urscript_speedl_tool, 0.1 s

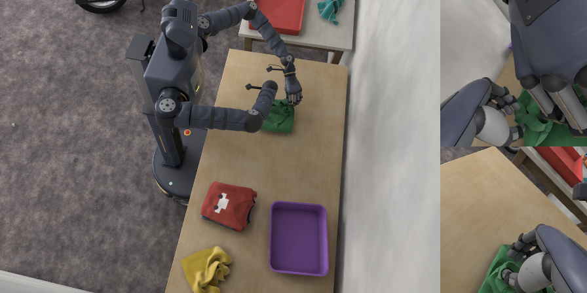R 198 1536 1053, -2 99 -13, 14 13 98, 20, tips 15 29 124, 21 64 125, 4 65 125, -13 65 121, -28 67 109. L 329 1539 1031, 7 93 -36, -19 36 91, 22, tips 15 -28 124, 21 -65 125, 4 -66 125, -12 -65 121, -27 -68 110. Base. Camera 2382, -2 89 45, 100 2 0

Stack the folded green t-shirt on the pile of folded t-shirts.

speedl(in_tool([0.006, 0.003, -0.063, -0.09, -0.05, 0.08]), a=5) # right
rq_move(200) # right
set_thumb([0.000, 0.000, 0.000]) # right
set_index([0.000, 0.000, 0.000]) # right
set_middle([0.000, 0.000, 0.000]) # right
set_ring([0.000, 0.000, 0.000]) # right
set_little([0.000, 0.000, 0.000]) # right
speedl(in_tool([-0.020, 0.014, -0.067, -0.15, -0.05, 0.01]), a=5) # left
rq_move(194) # left
set_thumb([0.000, 0.000, 0.000]) # left
set_index([0.000, 0.000, 0.000]) # left
set_middle([0.000, 0.000, 0.000]) # left
set_ring([0.000, 0.000, 0.000]) # left
set_little([0.000, 0.000, 0.000]) # left
set_base([0.000, 0.000, 0.00])
